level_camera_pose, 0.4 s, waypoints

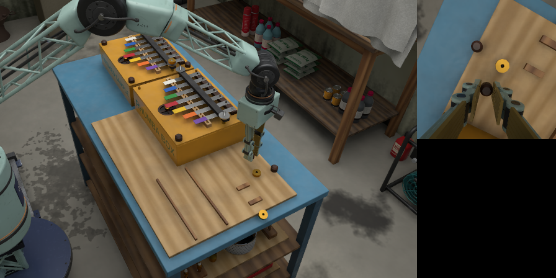R 183 1000 1016, 0 100 0, -63 0 -77, 24. Base. Camera 1072, 2 68 73, 100 -3 0
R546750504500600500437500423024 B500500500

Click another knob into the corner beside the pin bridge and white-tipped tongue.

R540727516500600500432500427016
